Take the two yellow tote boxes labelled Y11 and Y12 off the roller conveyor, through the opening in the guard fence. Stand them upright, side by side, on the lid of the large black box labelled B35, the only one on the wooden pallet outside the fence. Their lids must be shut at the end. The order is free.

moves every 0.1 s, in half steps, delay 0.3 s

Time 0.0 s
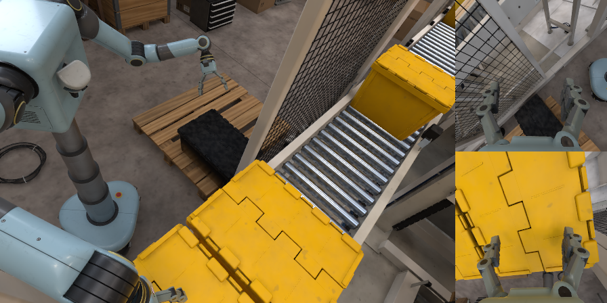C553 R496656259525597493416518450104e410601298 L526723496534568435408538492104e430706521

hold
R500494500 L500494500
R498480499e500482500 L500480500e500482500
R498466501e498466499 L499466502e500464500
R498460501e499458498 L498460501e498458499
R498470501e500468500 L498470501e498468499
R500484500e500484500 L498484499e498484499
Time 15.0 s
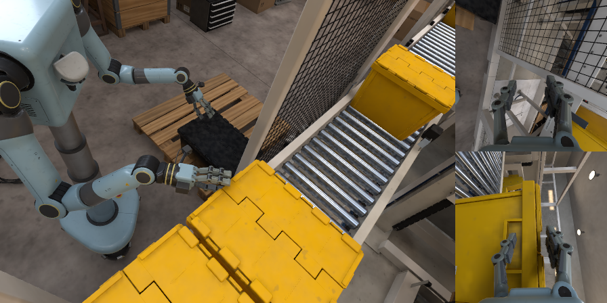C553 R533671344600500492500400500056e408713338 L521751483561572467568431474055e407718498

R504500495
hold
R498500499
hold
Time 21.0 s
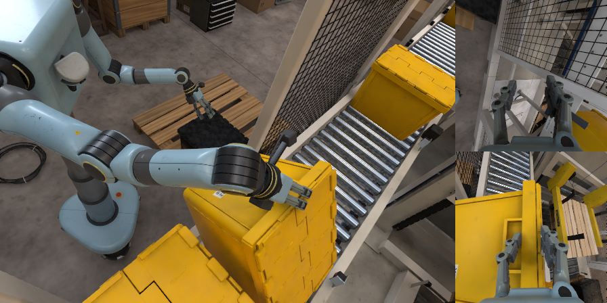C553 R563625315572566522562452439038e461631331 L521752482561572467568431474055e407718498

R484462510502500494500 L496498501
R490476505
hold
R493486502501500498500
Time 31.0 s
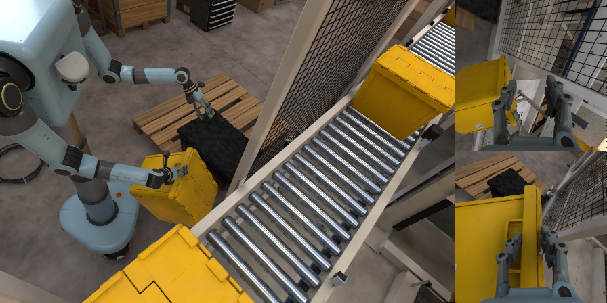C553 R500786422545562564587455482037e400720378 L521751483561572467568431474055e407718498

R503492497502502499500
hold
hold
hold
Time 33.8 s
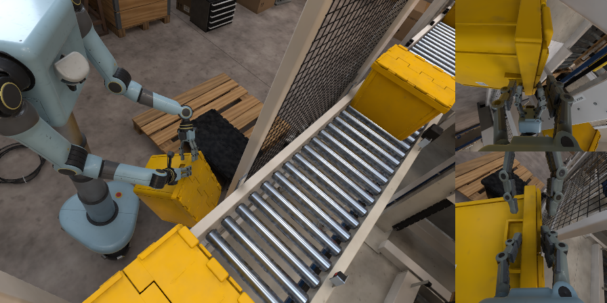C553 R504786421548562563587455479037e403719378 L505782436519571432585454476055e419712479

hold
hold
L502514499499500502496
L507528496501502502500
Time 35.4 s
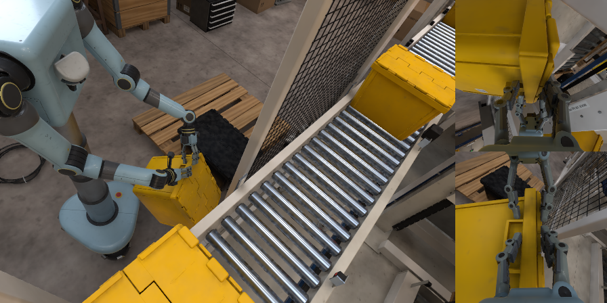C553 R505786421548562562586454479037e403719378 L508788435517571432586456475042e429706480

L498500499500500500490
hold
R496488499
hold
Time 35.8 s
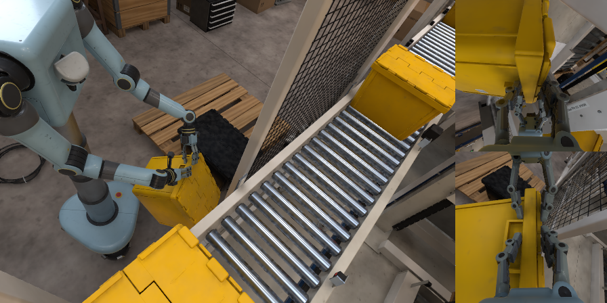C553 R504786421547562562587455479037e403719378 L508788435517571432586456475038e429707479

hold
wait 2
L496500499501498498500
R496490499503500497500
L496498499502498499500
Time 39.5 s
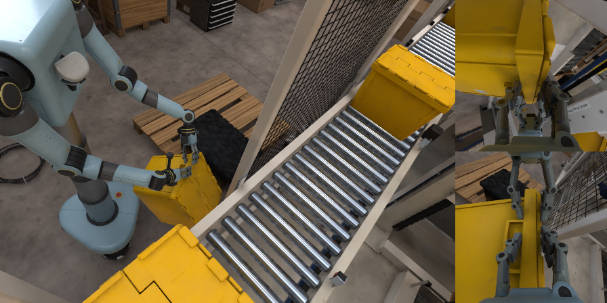C553 R504786421549559564586454477037e403719378 L508788435519573434585455473038e427708478

R498492506507498498500 L502496509505500497500
R500494506509500497500 L502496509507500498500
R500492508509500497500 L503494511507500498500
R500494508509500497500 L501494511507500498500
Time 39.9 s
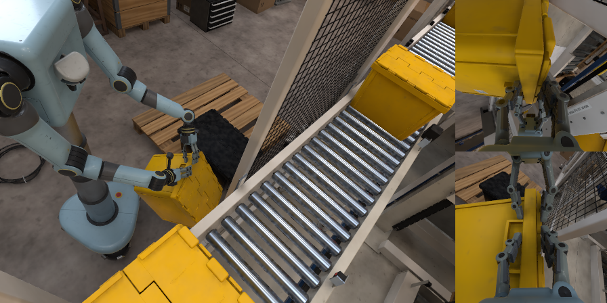C553 R505786422550557565585453476037e403719378 L508787436519575437585455472038e425709478

R500494506507500496500 L502494509505500497500
R499494504507500498500 L500494506505500497500
R497494503504500499500 L500494506
R498494501504500499500 L499494504502500499500
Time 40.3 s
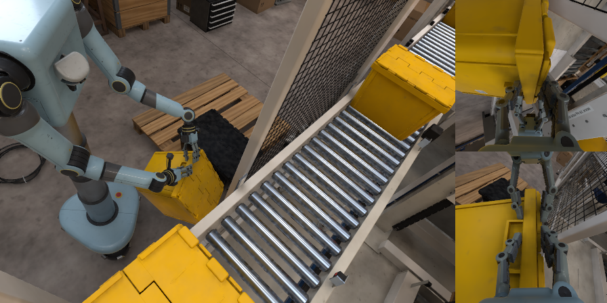C553 R505786424551552569584454473037e405719378 L509787438520578441584455469038e424710478

hold
hold
hold
R498494501 L499494504
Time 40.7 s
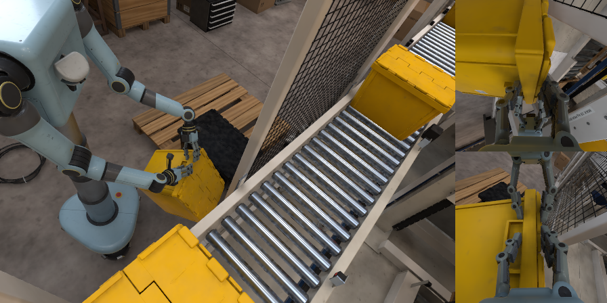C553 R506786425551549570584454472037e407718377 L509787440521580443584455468038e424710478

R499496504 L498494506
R499496504504500501500 L500494506502500499500
R499496504504500499500 L500492506502500499500
R500496506507500498500 L502490509505500497500
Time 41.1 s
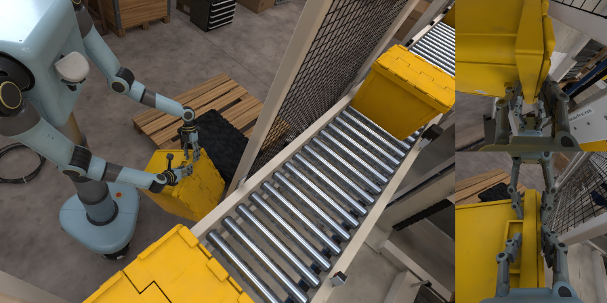C553 R506786425551549571584453471037e407718377 L509786440521580444583455468038e423710478

R500498508507500498500 L501490511507500496500
R499498510509500498500 L500490513507500498500
R499498510509500498500 L500490513507500498500
R502500509509500498500 L503490511507500496500
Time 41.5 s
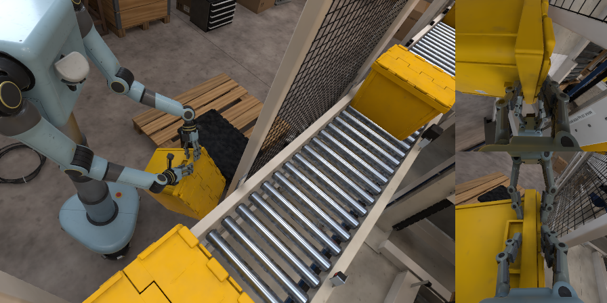C553 R506786427552546572583454470037e409718378 L510786441522582447583456466038e423710477

R500500508509500498500 L501490511506500495500
R500500506507502498500 L502490509505500497500
R499500504504502499500 L500488508503500497500
R499498504504500501500 L500488506502500499500
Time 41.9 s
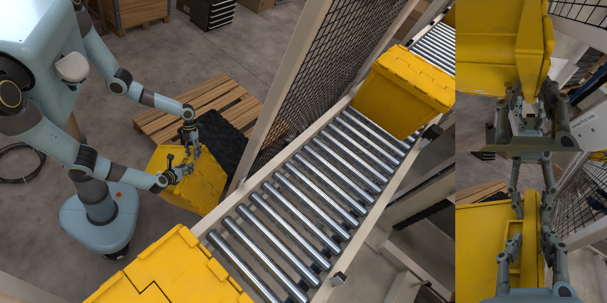C553 R507787429552540575583454467037e413716378 L511786444523585452582457464038e422711476

R499498502502500501500
R498500499
L498490501
hold
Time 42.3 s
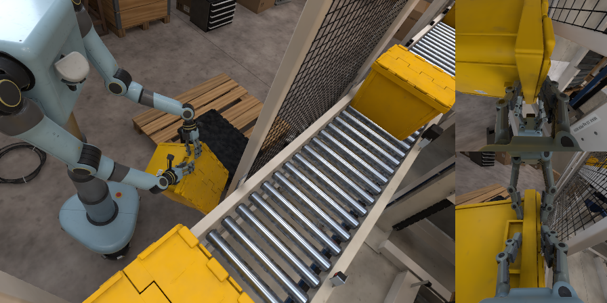C553 R508787431553537577582455465037e416715378 L511785445524586455582457462038e421711476

hold
R496498499502502501500 L498490501501500498500
hold
R496500499502500499500 L498490501501500498500
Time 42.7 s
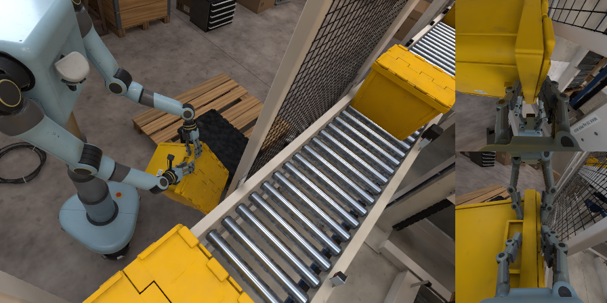C553 R508787431553537577582455465037e416715378 L511785445524586455582457462038e421711476

hold
L499488502501500498500
R498504501501500502520
L498488501501500498500
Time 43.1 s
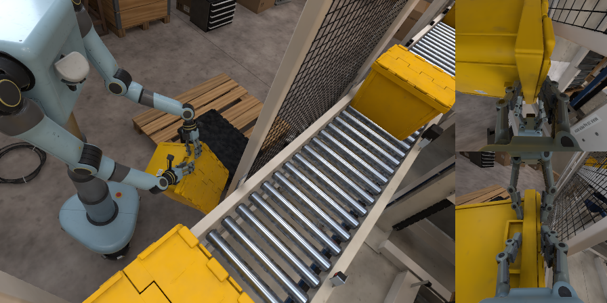C553 R508787431553536577582455465037e417715378 L511785445525586456582457461038e421711476

R498502499500500500500
hold
R496496499
R494494498
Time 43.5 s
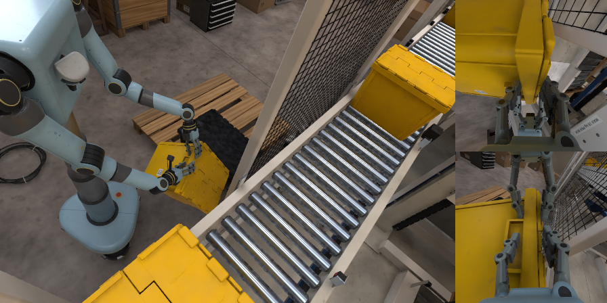C553 R508788431553535577582456464051e419714378 L511785445525587457581457461038e420711476

R489492495
R485486487
R479480479
R471472471
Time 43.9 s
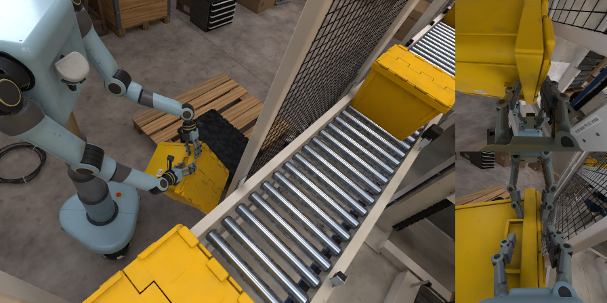C553 R507788431553536577582455464058e418714378 L511785445525587457581457461038e420711476

R465466464
R463464464
R467468469
R480480484
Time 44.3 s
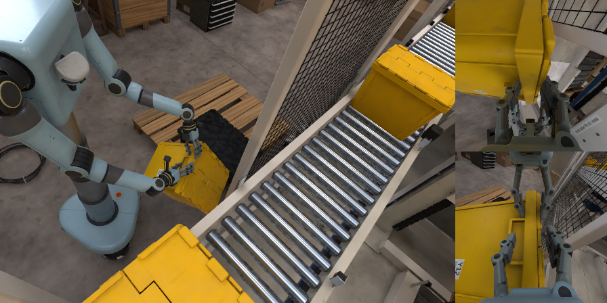C553 R504784427553536577582455465058e407718376 L511785445525586456581457461038e420711476

R493492496
hold
L499490502
hold
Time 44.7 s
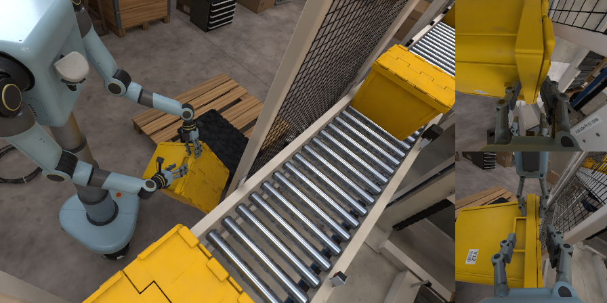C553 R497778421553536577582455464058e395721373 L511785445525587457581457461038e420711476

R497498497500500500500 L497488503
R498500493 L494488507500498500500
R497502489498500501500 L490486512500498500500
R494506484495500503500 L489484517500496500500
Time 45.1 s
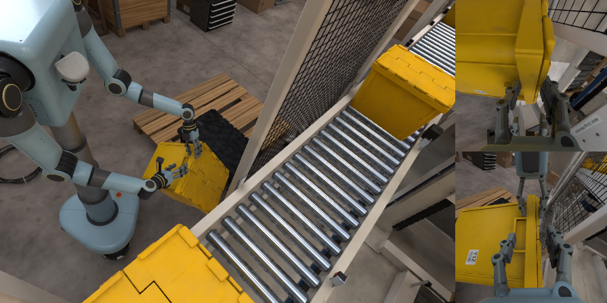C553 R498778421553536577582455464058e396721373 L511785445525587457581457461038e421711476

R494508479493500502500 L487482523501496498500
R493510475493498502500 L481470530501494498500
R494510471493498502500 L479466535501492498500
R493510467491500503500 L478466539500490500500
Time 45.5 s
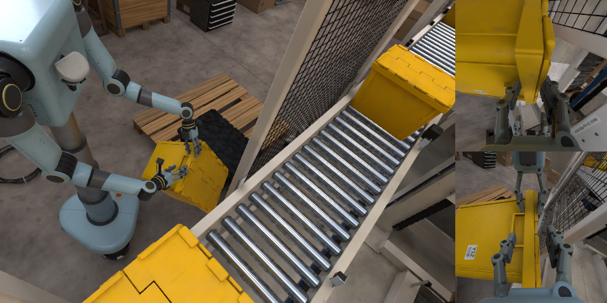C553 R498779419552538576583456465058e396721371 L510784447526587457582457462038e418713476

R494512463491500503500 L478466546500486500500
R493512460491500503500 L480458553500484500500
R494512458489500503500 L487450557501480498500
R492514456488500505500 L495444559501478498500
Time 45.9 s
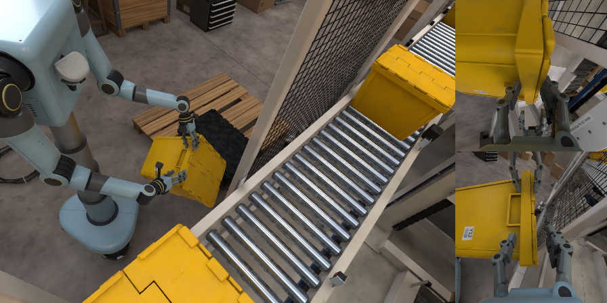C553 R497782412551543575584456468058e395722368 L506780454529587460584457468038e411716479

R493514454488500505500 L503438561501474498500
R493512452488502505500 L511436562501474498500
R493512452486502504500 L518434560501474498500
R493512452487500502500 L522432559501472498500
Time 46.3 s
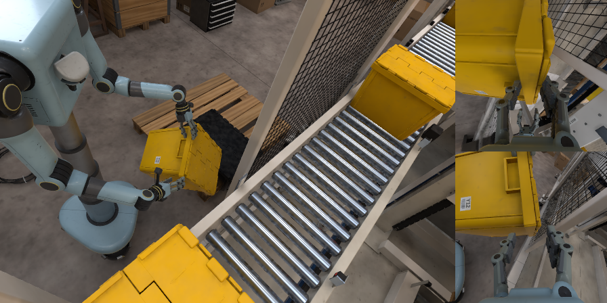C553 R496785404549550571585456472058e394722363 L504772466534587464589458481038e404719485

R492510452489500503500 L525430557501472498500
R492510452488502505500 L527432556501474496500
R493508454488502505500 L530430555501474496500
R494506457489500503500 L532430553501472498500
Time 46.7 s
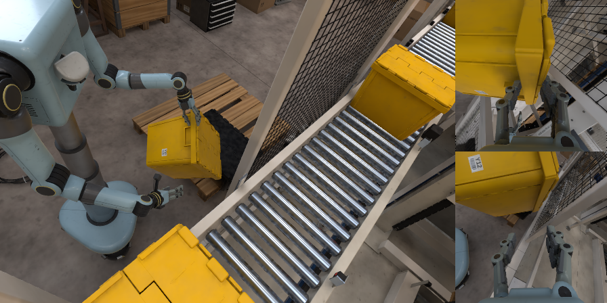C553 R495788393548558566586456475058e394721358 L507760479540587472591458501038e404719492

R494506458489500503500 L533430551501472498500
R494506463491502503500 L533432551501472498500
R494504465491502503500 L533430551502474499500
R495502469491502502500 L531430551502474499500
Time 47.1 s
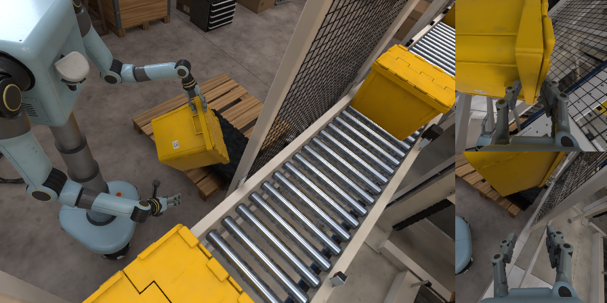C553 R494790384547565560587457478058e393721353 L514747490546587482588458520038e410716498

R495500474494500500500 L531430551501474498500
R496500478496500501500 L533430551501472496500
R496500484496500501500 L533428550501472496500
R497500491 L531428549502472499500
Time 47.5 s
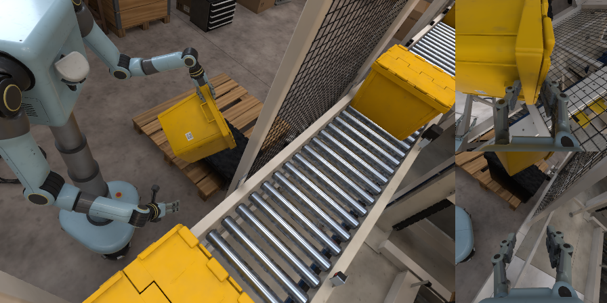C553 R493791376546570555588457480058e392720350 L522735501548587492582458538038e418712503

L529428548502472499500
L529428550502474499500
R498498499 L529428548501474498500
L529426548501472498500
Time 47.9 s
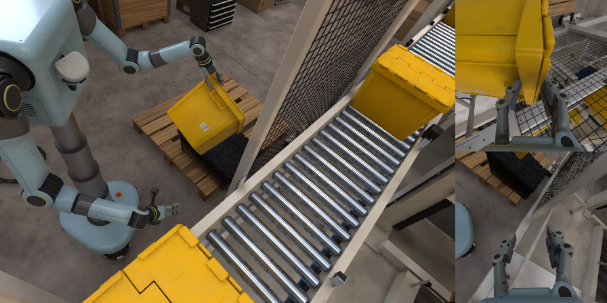C553 R492791373546572553589457482058e392720348 L529722512549587503572458556038e428705507

L527426548501472496500
L526426547503472497500
L523426549502472499500
L524426547502474499500
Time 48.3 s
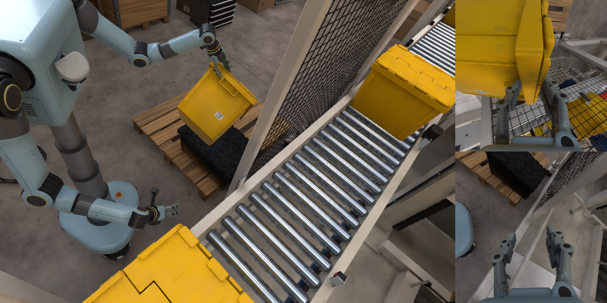C553 R493791373546572553588457482058e392720348 L537710523546588513558459570038e439695509

L522426544501474498500
L519428541501476498500
L516434538501478498500
L511440533502480499500
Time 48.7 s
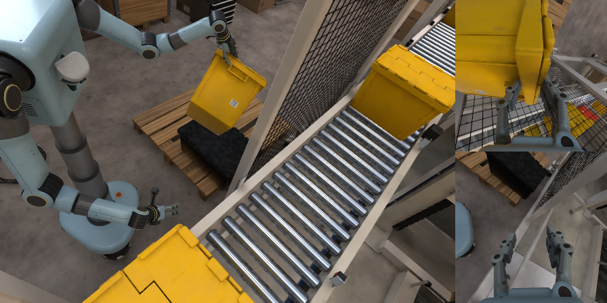C553 R493791373546572553588457482058e392720348 L543697535542587523542458580038e448684511

L508446528503484497500
L508452523503486497500
L503460518501488498500
L501464511500492500500
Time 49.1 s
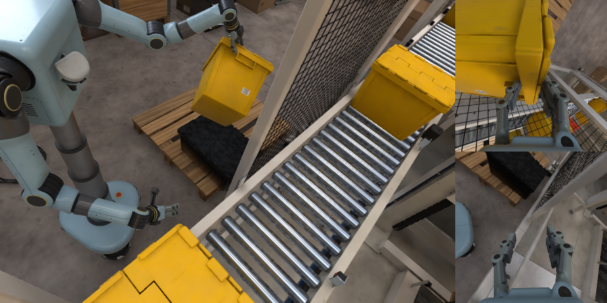C553 R493791373546572553588457482058e392720348 L547686544537588531527458587038e455671512

L498472506500496500500
L498476501501498498500
L496482499501498496500
hold
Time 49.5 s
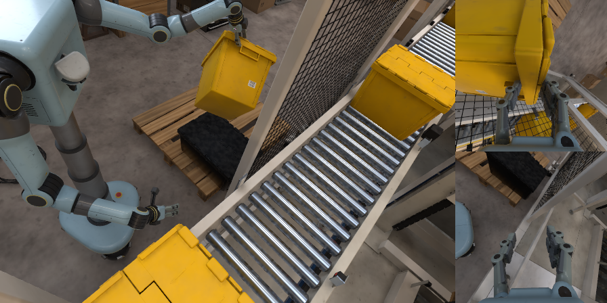C553 R493791373546572553589457482058e392720348 L549680548534587535518458589038e458662512

hold
hold
hold
hold
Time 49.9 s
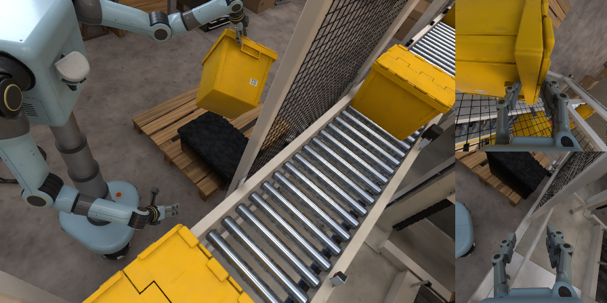C553 R493791373546572553589457482058e392720348 L550679549535587535516458589038e459661512

L493484494
R495498496 L492482493
hold
hold
